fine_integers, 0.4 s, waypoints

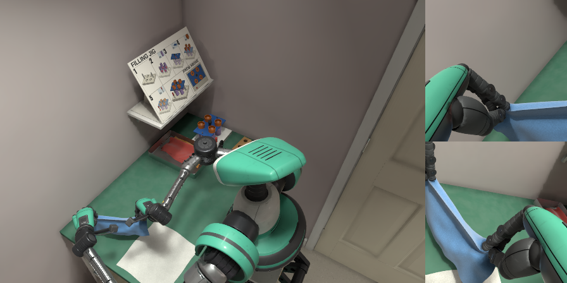R 458 157 161, 24 10 -97, 83 -54 15, 0, tips 14 45 121, 27 50 126, 6 60 122, -10 43 56, -22 42 51. L 621 254 159, 33 -34 -88, -73 50 -47, 0, tips 15 -42 123, 26 -48 125, 5 -55 122, -10 -43 56, -22 -42 51. Base. Camera -128 612 1273, 35 -62 -70, -86 -50 1
45795,15680,16070,27013,14942,4021,0,1406,4450,12106,2705,5050,12580,626,5994,12240,-1002,4314,5593,-2175,4162,5104,62126,25376,15901,-13320,25916,-7035,0,1483,-4165,12344,2578,-4820,12504,535,-5476,12222,-1025,-4317,5588,-2189,-4161,5085,0,0,0

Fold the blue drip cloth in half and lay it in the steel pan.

45545,15508,16072,27007,15067,3942,0,1842,6250,11171,1817,3252,11742,595,5556,12061,-994,4276,5581,-2140,4161,5104,62281,25454,16125,-13318,25821,-7004,0,1833,-6707,11102,1840,-3352,11785,525,-4856,11927,-1064,-4278,5529,-2131,-4119,5120,13,-8158,-2145
